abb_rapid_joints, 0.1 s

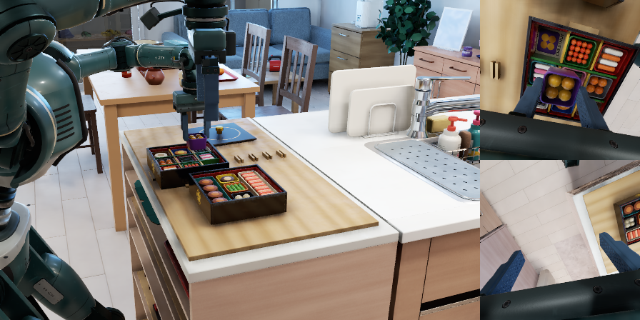R joints -21 135 45 98 -47 97 -143, 392 -273 359, 0 0 -100, 0 100 0, 110. L joints 88 60 -82 113 -89 96 -26, 419 263 124, 0 1 -100, -98 -20 0, 48. Torso joints 381. Base. Camera 299 -1109 590, 16 92 -37, 99 -17 0
T_ROB_R: MoveAbsJ [-21.0,135.0,45.4,97.5,-46.5,97.4,-143.3], vmax, fine, tool0;
T_ROB_R: g_MoveTo 110.0;
T_ROB_L: MoveAbsJ [87.7,59.9,-82.3,112.6,-89.1,96.0,-26.0], vmax, fine, tool0;
T_ROB_L: g_MoveTo 48.5;
Set_torso [380.9];
Set_base [0.0,0.0,0.0];

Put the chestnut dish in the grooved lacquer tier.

T_ROB_R: MoveAbsJ [-21.0,135.0,45.5,97.6,-46.5,97.5,-143.3], vmax, fine, tool0;
T_ROB_L: MoveAbsJ [86.6,51.7,-82.9,105.8,-91.2,94.7,-25.6], vmax, fine, tool0;
T_ROB_L: g_MoveTo 34.5;
